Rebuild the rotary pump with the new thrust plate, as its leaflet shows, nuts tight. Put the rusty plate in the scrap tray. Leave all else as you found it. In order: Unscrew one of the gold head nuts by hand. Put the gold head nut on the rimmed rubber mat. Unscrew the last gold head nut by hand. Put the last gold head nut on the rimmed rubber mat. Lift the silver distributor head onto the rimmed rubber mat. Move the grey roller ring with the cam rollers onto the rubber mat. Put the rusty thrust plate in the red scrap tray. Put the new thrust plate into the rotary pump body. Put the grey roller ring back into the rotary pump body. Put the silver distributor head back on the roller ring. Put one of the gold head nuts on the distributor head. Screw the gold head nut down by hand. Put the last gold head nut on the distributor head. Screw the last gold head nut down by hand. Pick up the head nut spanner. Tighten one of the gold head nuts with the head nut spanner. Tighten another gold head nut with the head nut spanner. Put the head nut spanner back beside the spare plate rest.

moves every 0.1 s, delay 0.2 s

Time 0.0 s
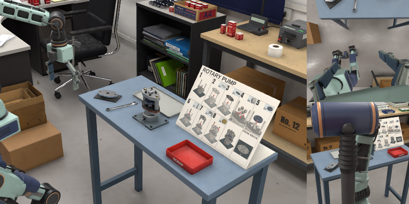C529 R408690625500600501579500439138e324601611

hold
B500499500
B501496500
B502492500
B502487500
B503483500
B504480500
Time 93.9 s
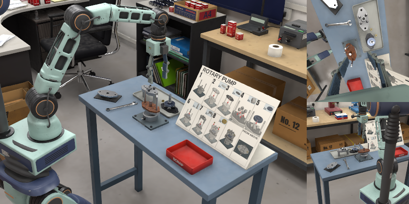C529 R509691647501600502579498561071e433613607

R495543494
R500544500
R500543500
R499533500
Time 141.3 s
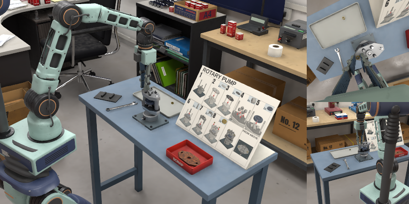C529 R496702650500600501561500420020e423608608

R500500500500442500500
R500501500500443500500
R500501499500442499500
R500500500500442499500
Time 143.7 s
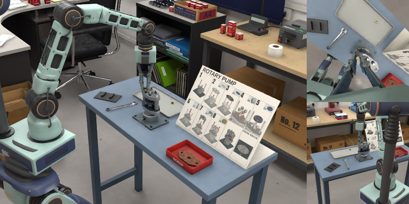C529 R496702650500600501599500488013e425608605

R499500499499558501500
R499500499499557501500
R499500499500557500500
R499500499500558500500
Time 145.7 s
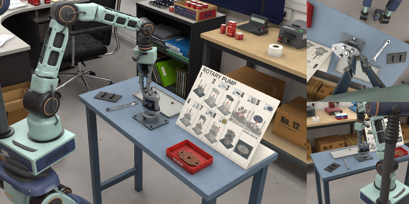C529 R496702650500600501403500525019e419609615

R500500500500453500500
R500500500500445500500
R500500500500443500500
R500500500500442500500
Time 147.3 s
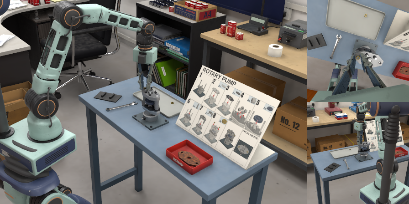C529 R496702650500600501597500475020e424608606

R500500500500443500500
R500500500500443500500
R500500500500442500500
R500500500501442500500
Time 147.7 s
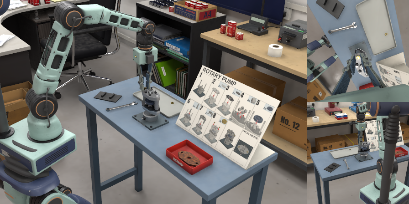C529 R496702649500600500581500558020e426608603

R500500500501442500500
R500500500500442500500
R500500500500447499487
R500500500500468499500
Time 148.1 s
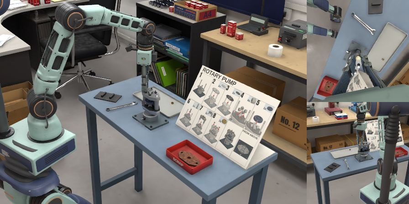C529 R496702649500600501506499600020e427608601

R500500500500494500500
R500500499500524501500
R500500499500547500500
R500500499500557500500
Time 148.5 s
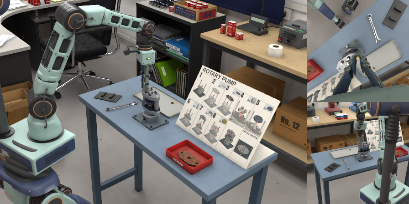C529 R496702650500600501475500597013e428608600

R500500499500558500500
R500500499500558501500
R500500499499558501500
R500500499499559501500
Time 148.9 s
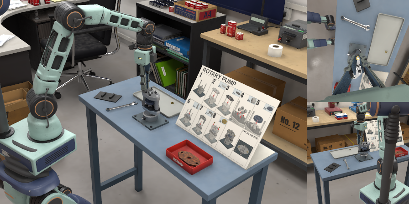C529 R496702650501600501555499583013e426608602

R500500499499558500500
R500500499500558500500
R500500499500558500500
R500500499500557501500
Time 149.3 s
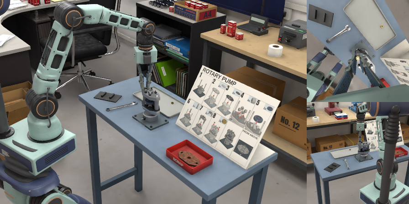C529 R496702650500600501600500510013e425608604

R500500499499558501500
R500500499499558500500
R499500499500557500500
R499500499500557500500
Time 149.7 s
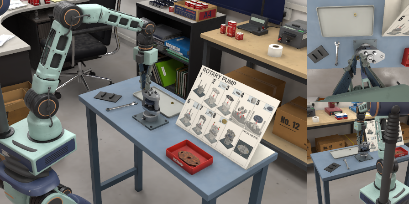C529 R496702650500600501570501429013e424608607

R499500499500557501500
R499500499500558501500
R499500499499558501500
R499500500499558500500
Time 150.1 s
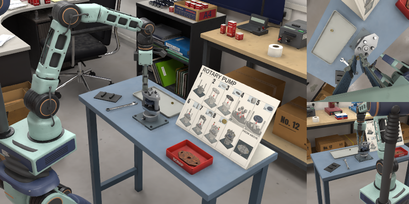C529 R496702650500600501491501400013e422608609

R499500500500558500500
R500500500500557500500
R500500500500557501500
R500500500500558500500
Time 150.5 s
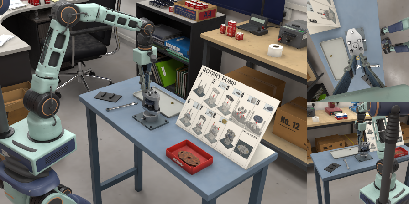C529 R496702650501600501417501444013e421609612

R500500500500555500500
R500500500500534500500
hold
hold
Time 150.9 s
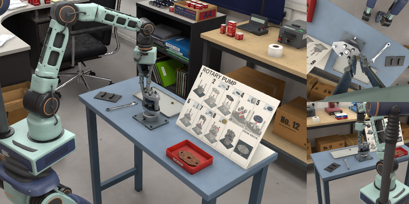C529 R496702650500600501402500521013e419609615

hold
R500500500500499500510
R500501500500494500507
R500501500500474500500
R500500500500453500500
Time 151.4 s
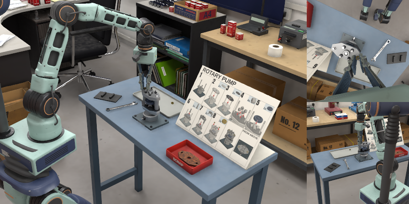C529 R496702650500600501403500524013e419609615

R500499500500444500500
R500500500500443500500
R500500500500442500500
R500500500500442500500
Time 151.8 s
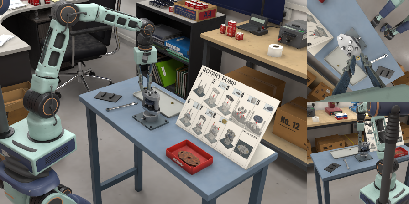C529 R496703650500600501406500466020e420609613

R500500500500443500500
R500500500500442500500
R500500500500443500500
R500500500500443500500
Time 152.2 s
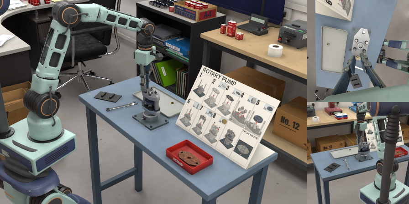C529 R496703650500600501467501406020e422609610

R500500499500443500500
R500500500501442500500
R500500500500442500500
R500500500500443500500
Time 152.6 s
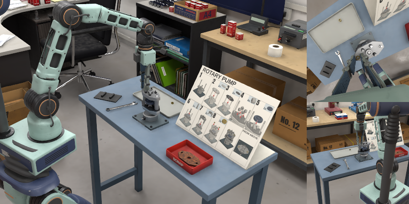C529 R496703650500600500551500414020e423608608

R500500500500442500500
R500500499500442500500
R500500500500442500500
R500500500500443500500
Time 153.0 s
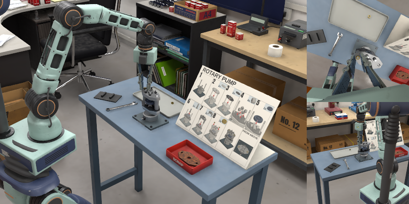C529 R496703650500600501599500485020e425608605

R500500500500442500500
R500500500501442500500
R500500500501442500500
R500500500500443499500
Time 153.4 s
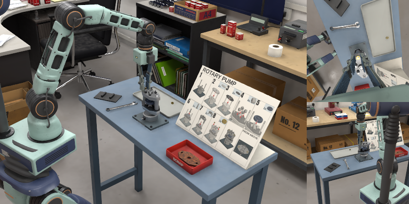C529 R496703649500600500574500567020e426608603

R500500500500442499500
R500500500500446500487
R500500499500468500500
R500500500500495500500
